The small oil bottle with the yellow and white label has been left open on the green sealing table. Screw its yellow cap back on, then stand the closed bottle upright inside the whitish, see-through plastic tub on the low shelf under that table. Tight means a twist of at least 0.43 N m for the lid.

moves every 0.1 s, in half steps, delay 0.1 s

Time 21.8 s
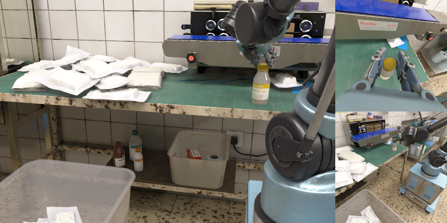C520 R579551527547553571583500445036

hold
R502478501
R495454502499502502500
R470442508497508501500
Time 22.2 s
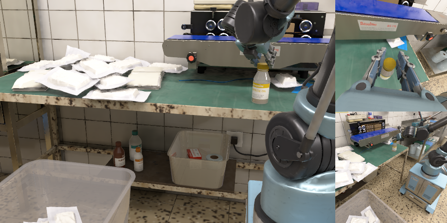C520 R578548527547553570583499445036

R443440514497514501500
R419450513497518501500
R403464504498522499500
R395478494501524498500
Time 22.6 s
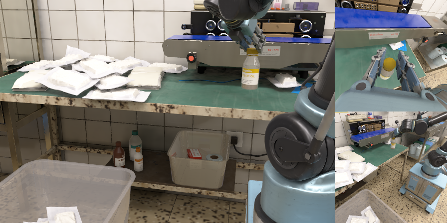C520 R564537529554555563577499436036

R393490484500522500500
R396500472500520500500
R399506465499520497500
R402514459499518497500
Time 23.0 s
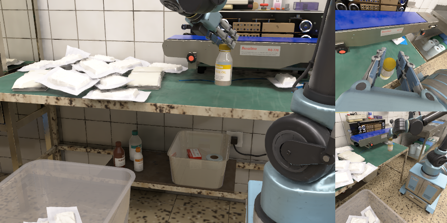C520 R541536524564554554566498425036

R401520457499516497500
R404528456499514497500
R405534457499512497500
R408542460498508499500
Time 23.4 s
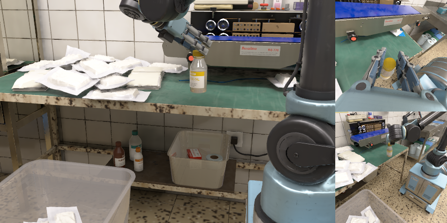C520 R520541515571553547557496418036

R411550464500506500500
R417562471
R420572477
R427580486501500503500
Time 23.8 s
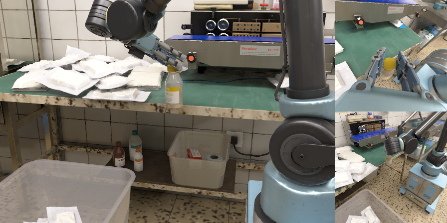C520 R501553507573552545554496416036

R433586491501498503500
R440592497500496504500
R447594500500494504500
R454596503498492504500
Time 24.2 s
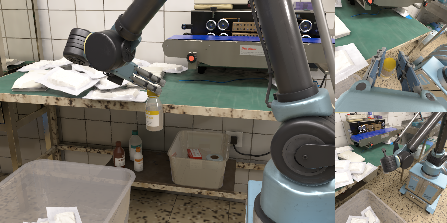C520 R486573506571552547556497417036

R457598507499492502500
R464600512499492502500
R472602518499490502500
R480600524502490501500
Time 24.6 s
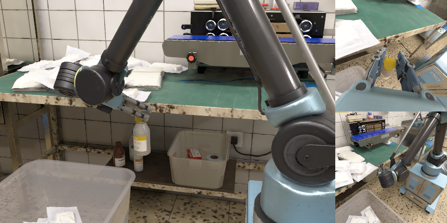C520 R477595508568553551561498421036

R486600531503488499500
R494598537504488495500
R501594542507488494500
R508586545509488495500
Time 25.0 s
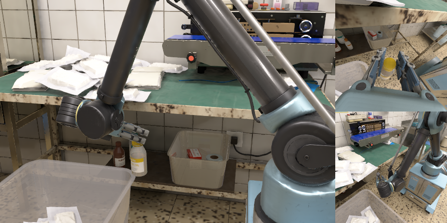C520 R475618515564549559568499427036

R513576543510488493500
R513558534507490494500
R512538523504494495500
R508516510
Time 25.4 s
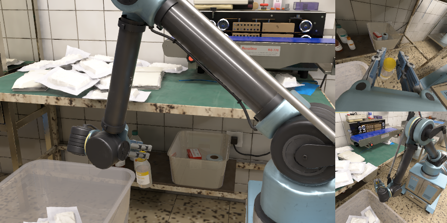C520 R477633524561542567574500432036

hold
R501496498500500500500
hold
R500498500
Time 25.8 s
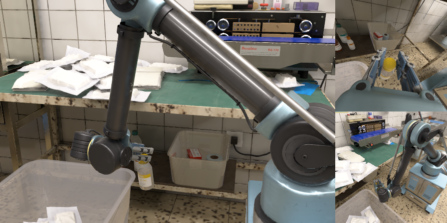C520 R478635525561541568574500433036

hold
hold
hold
R500496500
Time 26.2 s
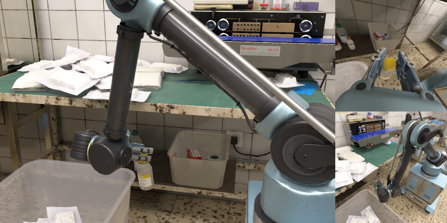C520 R478635525561541568574500433036

hold
R500496500
hold
hold
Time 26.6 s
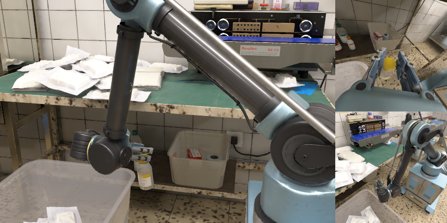C520 R477635525561541567574500433036

R497496516507498494500
R492496536514496489500
R490498555520496481500
R492498569526496477500
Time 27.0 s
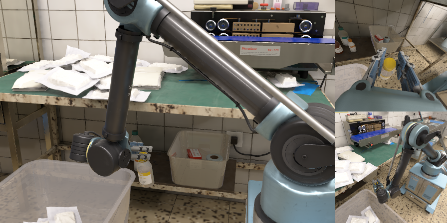C520 R476634530562533571575500434036

R496498580529496476500
R502496582531498475500
R507496580533498476500
R512498578533498476500
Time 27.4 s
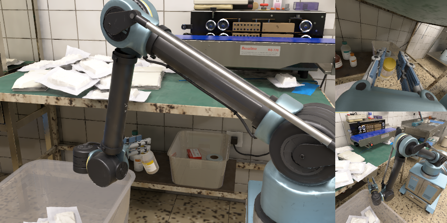C520 R476634547565505576576500435036

R522498576528498478500
R530498573523498480500
R537498568513496486500
R542500561
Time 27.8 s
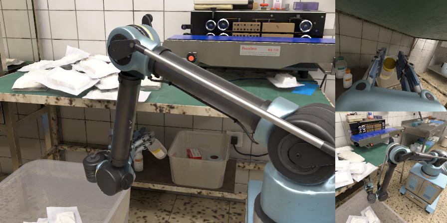C520 R481634564563481576577500436036

R544502553
R540504547499498502500
R534510540497498503500
R532514535494498504500
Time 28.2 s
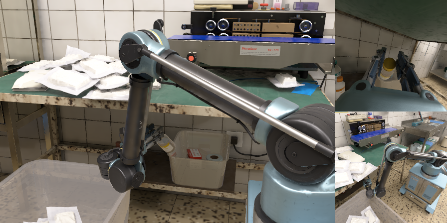C520 R489635575561481576578500437036

R527522528492498507500
R521528521490500508500
R512534512487500509500
R507538508485498513500
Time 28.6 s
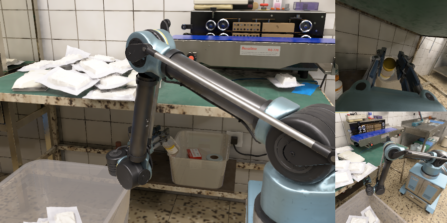C520 R494641581562489578578499438036

R500540504481498518500
R495540502478496519500
R486536496476492520500
R479532488474490519500
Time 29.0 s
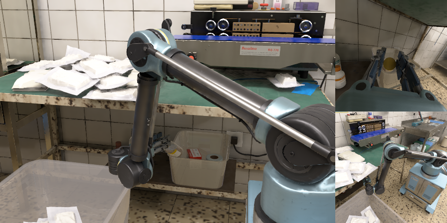C520 R494650582561505579579500439037

R472520479477492516500
R467510472483494512500
R464502468489494510500
R466500469490494508500
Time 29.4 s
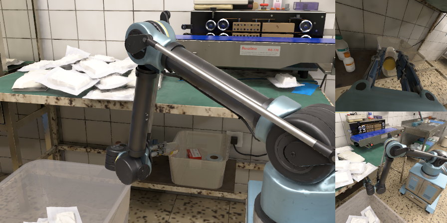C520 R488654577555521580582499443036

R473498472492494507500
R478498477493496506500
R488498488
hold
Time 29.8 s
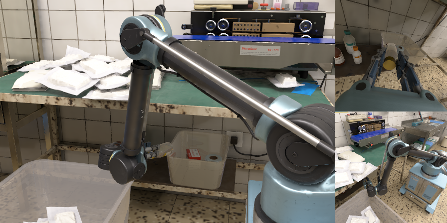C520 R482654571552527581584499446036

hold
R501492498
R498482495
R494472489
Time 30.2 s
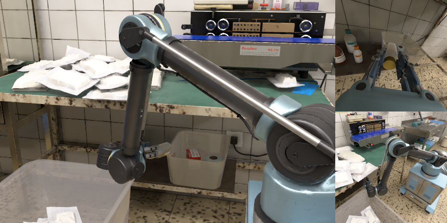C520 R482653571552528581584499446036

R491468485
R493478490
hold
hold
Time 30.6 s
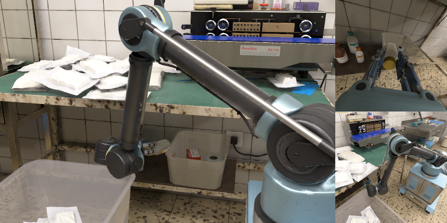C520 R480649568552529581584500446036

hold
R492498479496500500500
R478498457488502501500
R466496436480504500500
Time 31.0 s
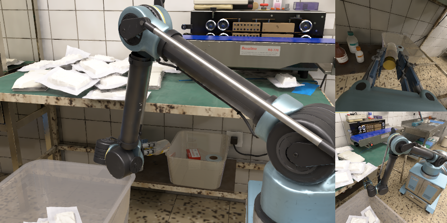C520 R479649565552531580584498446036

R459494422476504500500
R456488409471504500500
R456482405468502498500
R455474400464502497500
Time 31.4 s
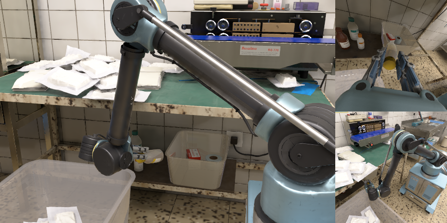C520 R470647548554545571583487445036

R459464398461502498500
R463452397459500499500
R468440397457500498500
R472426403458500496500
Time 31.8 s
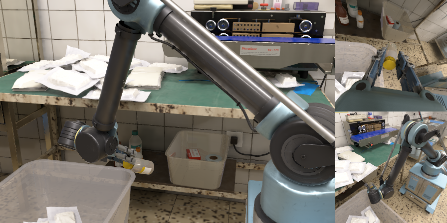C520 R461639526555563554582470451036

R474416409460498497500
R478408417461496500500
R485400427460494501500
R500392447459496503500
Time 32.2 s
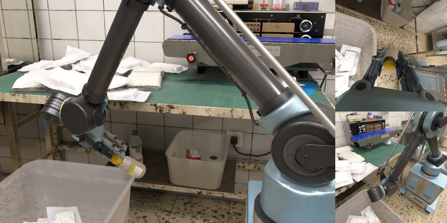C520 R455622507555576534582456464036

R516384470459498503500
R533382491460500506500
R545382507461502508500
R553386518465502510500
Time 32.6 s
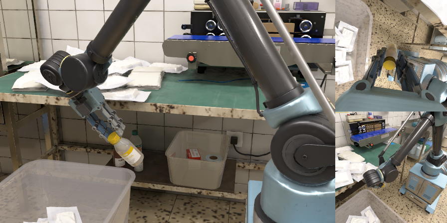C520 R459597501552585510585451479036

R558390522468502512500
R560394528473502516500
R564400534476502520500
R568410538480502519500
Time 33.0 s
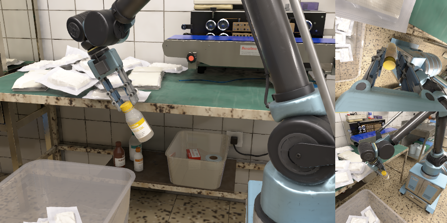C520 R471574506541590489590457489036

R574418540485502519500
R581430539489504519500
R585440539494504517500
R586452544502504519500
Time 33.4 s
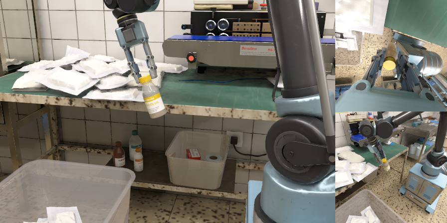C520 R488558515526594478595471490036

R581460548509504519500
R578468551516504518500
R572474553519502515500
R567478551519502515500
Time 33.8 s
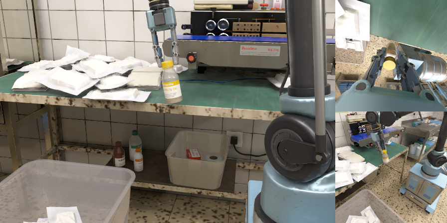C520 R505550525512598484598486486036

R564480547517504512500
R563484540515504511500
R560490536511502509500
R550504530504502506500
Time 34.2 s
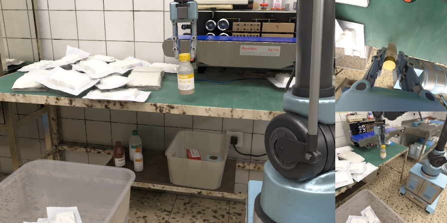C520 R519546535501600495598498483036

R535518525495502502500
R520526518493500501500
R511526514496500500500
R505522509
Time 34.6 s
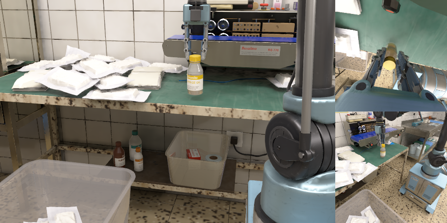C520 R525550540499600493598500482036

R503518503
R504514502
R504510502
R502504501
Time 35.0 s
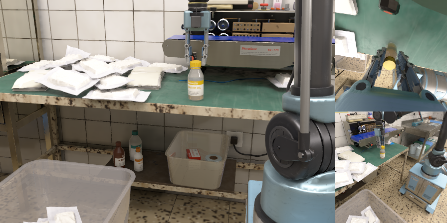C520 R526554541499600493598500482036

hold
hold
R502504501500500500529
hold
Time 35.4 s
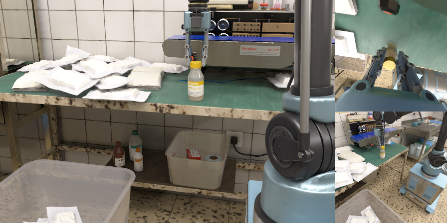C520 R526554541499600492598499482036

hold
hold
hold
hold
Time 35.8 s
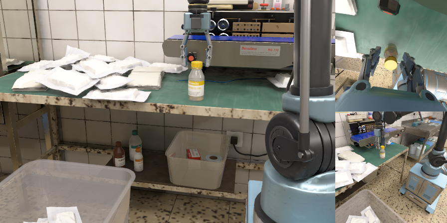C520 R526555541499600492598499482065

hold
hold
R503498499502500501500
R501496498507500499500
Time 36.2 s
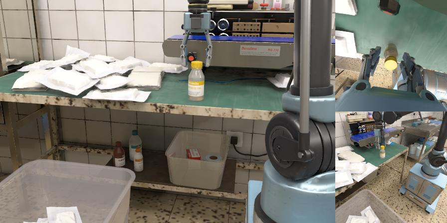C520 R525555541499600492598499482065

R502494496517500497500
R502492496528500495500
R503492495541500492500
R502490492553498491500
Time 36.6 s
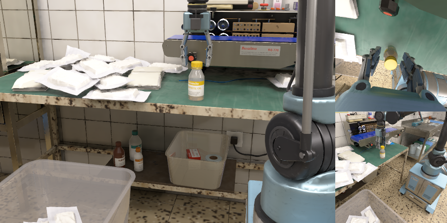C520 R525554541502600508598499482065

R501488487562498489500
R501490487567500489500
R500492487565500488500
R501496487562500489500
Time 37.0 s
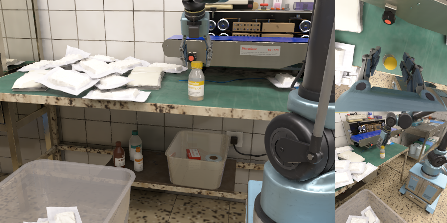C520 R525552539510586550598499482065

R501496487557500491500
R501498487550500492500
R500498491538498493500
R501500494527498495500
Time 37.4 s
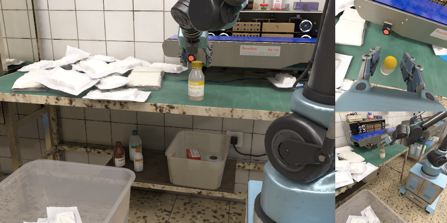C520 R525552536515559579598500482065

R503498497516500499500
R503498499
hold
R503498499500500500500
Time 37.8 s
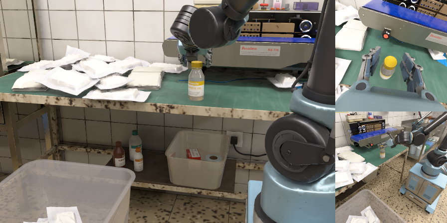C520 R524552535515550585598500482065

hold
hold
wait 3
R504498502
hold
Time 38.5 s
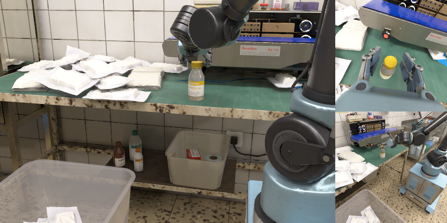C520 R525552535515550585598500482065

hold
R503498499
hold
R503498499500500500460
R502498501500500500460
R502498501500500500460
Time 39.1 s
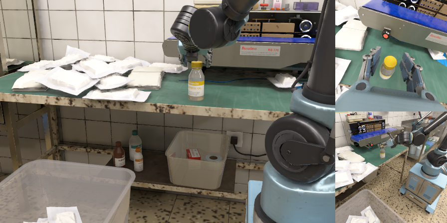C520 R525552535515550585598500482045

R503498499500500500460
R503498499500500500490
R503498499500500500490
R502498501500500500490
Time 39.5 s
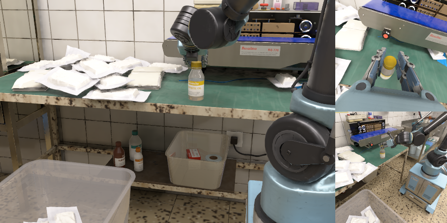C520 R525552535515550585598500482036

hold
hold
hold
hold
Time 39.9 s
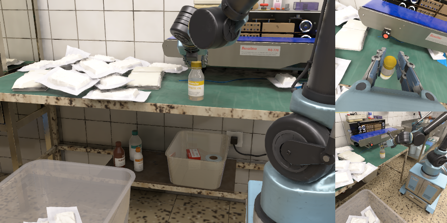C520 R524552535515550585598500482036

hold
R500478500500502500500
R492456498499504497500
R467446489499512493500
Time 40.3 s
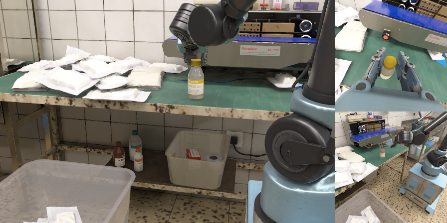C520 R524548535517551585598499481036

R440446481500520491500
R423456462502528490500
R419474445503532488500
R423498434503532488500
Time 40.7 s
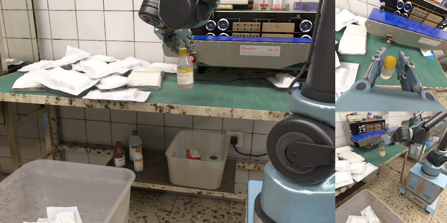C520 R509540527537548580592492463036

R428518427503530493500
R430538433503526497500
R432554442504524502500
R434570457503520503500
